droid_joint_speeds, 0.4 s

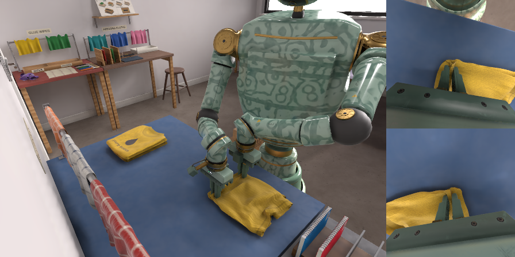R joints 30 8 -33 95 146 139 3, 441 -114 781, 0 0 -100, -35 -94 0, 9. L joints 76 -2 -111 96 91 -87 111, 302 -68 780, 0 -1 -100, 35 94 -1, 8. Torso joints 324. Base. Camera 966 140 1376, -73 -46 -50, -51 86 -4

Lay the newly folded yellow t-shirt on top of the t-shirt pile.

[0.02, 0.01, -0.01, 0.02, -0.01, 0.04, -0.01, 0.94, 0.02, 0.01, 0.01, 0.03, 0.02, -0.01, 0.02, 0.96, 0.000, 0.000, 0.000, 0.000]
